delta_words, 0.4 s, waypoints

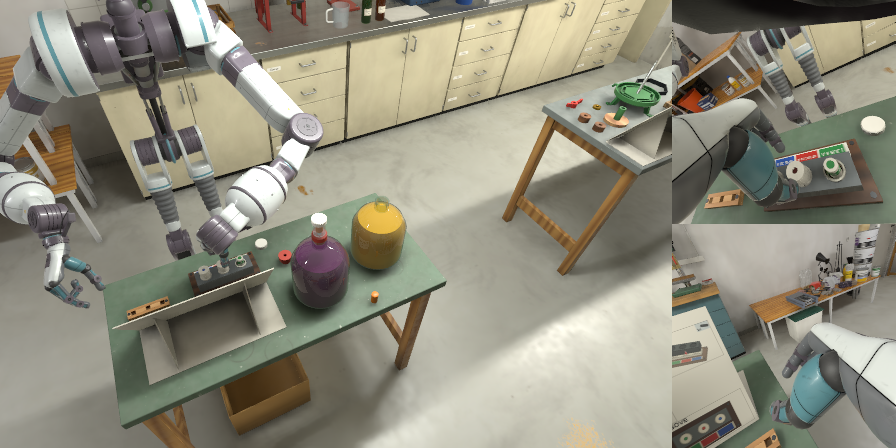R -699 1021 655, 63 75 -20, -30 0 -95, 24, tips 21 27 153, 22 89 155, 8 54 93. L -370 1055 824, 1 100 0, 69 -1 -73, 29, tips 21 -24 153, 22 -92 155, 8 -54 93. Base. Camera 1185, 1 74 68, 100 -1 0

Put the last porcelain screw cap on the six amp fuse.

R right 0 tipaway 0 open 1t500499500i500500500m500500500 L away 1 ccw 43 close 1t500500500i500500500m500500500 B500500500
